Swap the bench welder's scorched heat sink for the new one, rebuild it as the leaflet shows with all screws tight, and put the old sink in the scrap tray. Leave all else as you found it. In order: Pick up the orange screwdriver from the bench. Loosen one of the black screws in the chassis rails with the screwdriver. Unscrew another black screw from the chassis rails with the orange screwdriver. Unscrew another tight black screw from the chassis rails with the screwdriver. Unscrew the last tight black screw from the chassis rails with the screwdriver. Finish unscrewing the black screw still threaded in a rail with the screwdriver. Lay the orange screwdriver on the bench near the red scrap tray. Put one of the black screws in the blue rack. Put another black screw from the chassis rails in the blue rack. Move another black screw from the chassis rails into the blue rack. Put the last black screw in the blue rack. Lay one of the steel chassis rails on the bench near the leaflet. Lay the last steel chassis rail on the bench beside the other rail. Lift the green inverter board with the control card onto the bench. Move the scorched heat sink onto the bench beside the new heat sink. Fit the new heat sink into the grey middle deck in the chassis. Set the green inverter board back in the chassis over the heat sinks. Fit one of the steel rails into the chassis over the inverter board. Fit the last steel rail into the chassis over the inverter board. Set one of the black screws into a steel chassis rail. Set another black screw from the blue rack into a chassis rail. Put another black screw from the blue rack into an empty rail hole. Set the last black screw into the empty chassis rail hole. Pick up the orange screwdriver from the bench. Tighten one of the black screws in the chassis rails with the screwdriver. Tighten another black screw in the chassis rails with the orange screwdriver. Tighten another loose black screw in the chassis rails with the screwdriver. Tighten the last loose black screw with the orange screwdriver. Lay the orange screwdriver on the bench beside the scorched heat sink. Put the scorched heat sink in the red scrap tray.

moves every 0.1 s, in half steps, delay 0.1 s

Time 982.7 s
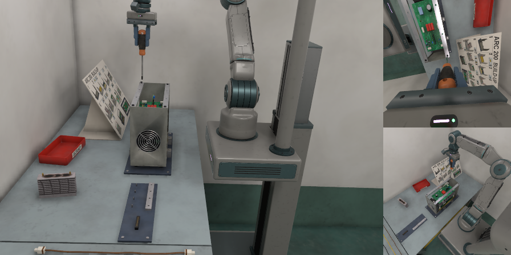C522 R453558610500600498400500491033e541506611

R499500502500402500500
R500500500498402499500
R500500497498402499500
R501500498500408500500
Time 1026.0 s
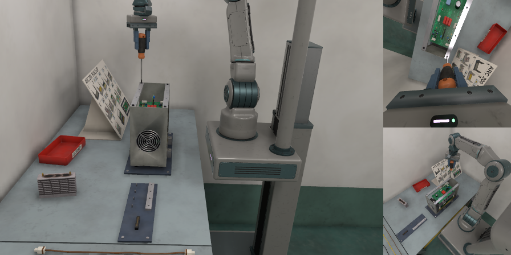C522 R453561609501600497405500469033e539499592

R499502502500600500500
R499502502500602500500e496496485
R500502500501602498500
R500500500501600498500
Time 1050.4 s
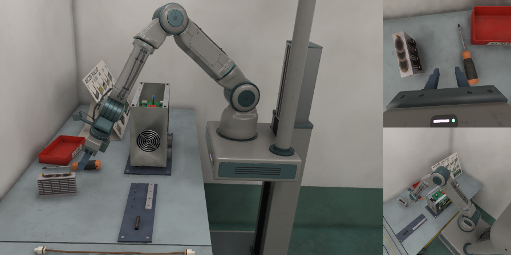C522 R415645515457590499496499600039e482526558

R503486537502488474500
R503486537503488475511
R502488538503488475500
R501490536502490477500
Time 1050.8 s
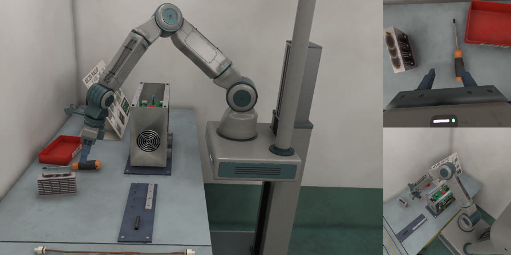C522 R415641525477597498486499599061e478530573

R502498531501492481500
R502508524502494484503
R505516521502494487500
R503516520501496488500
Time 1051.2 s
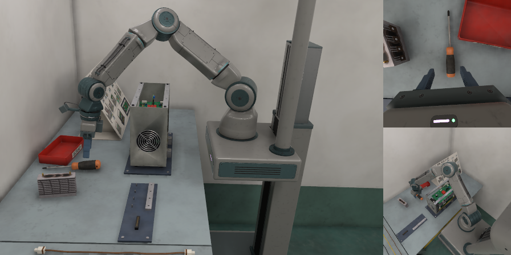C522 R415642530489599498482500598064e475535579

R505514521502496487500
R505512521504496488500
hold
R502502504501498498505
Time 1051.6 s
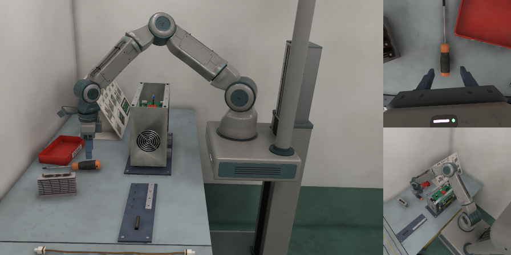C522 R416645534498600500479500598064e473538581

R502500501500500500500
R500500500500500500497
hold
hold
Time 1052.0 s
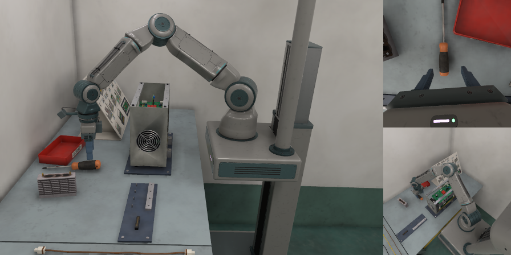C522 R417645534498600500478500598066e473538581

hold
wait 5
R497516498500506500494
R491530496500512500500
R489536495500512500500
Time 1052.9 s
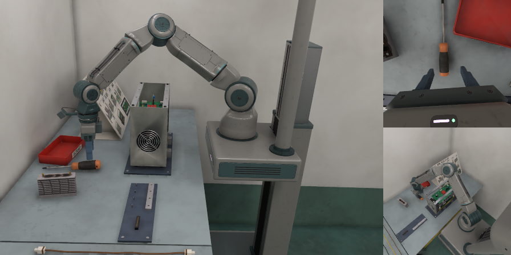C522 R416647534498600500481500598060e472540580

R491536496500512500495e484526495
R495532496
R497528498500502500494
R498524499
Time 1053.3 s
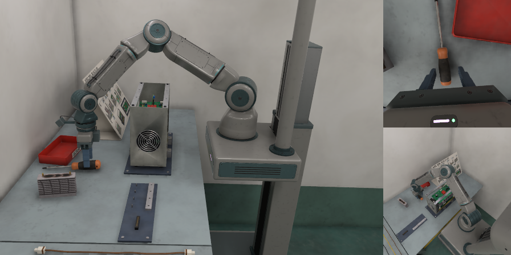C522 R414654533498600500488500599049e469545578

R497522500
R497514500
R500504500
hold
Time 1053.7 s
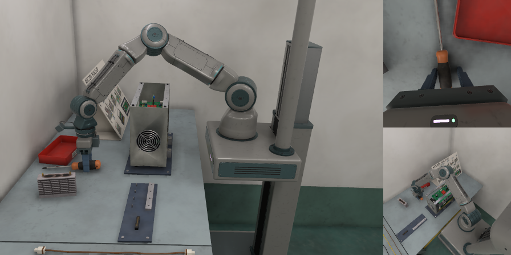C522 R414658533498600500488500599049e468547578

R500500500499500502495
R500500500
R502500501500500500495
R502500501500500500495
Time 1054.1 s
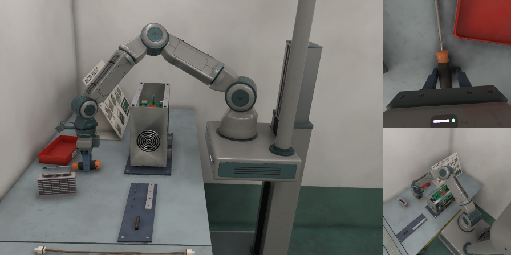C522 R414658533497600500488500599042e468547578

R500500500500500500495
R499498502500500500495
R500500500500500500495
R500500500500500500495
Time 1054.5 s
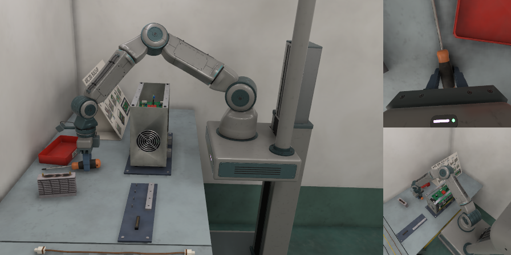C522 R414658533497600500488500599032e468547578

R500500500500500500495
hold
hold
R500500500500500500495
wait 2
R504492495
R506486492
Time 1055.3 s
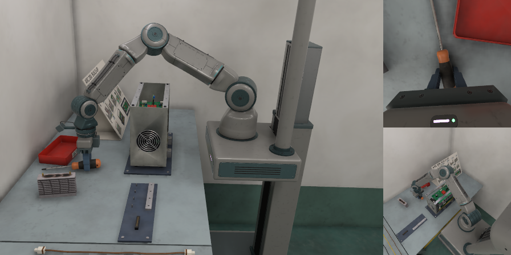C522 R414658533498600500488500599031e468546578

R507482488500502500500
R506482485
R510488473500502500500
R516496462500504500500
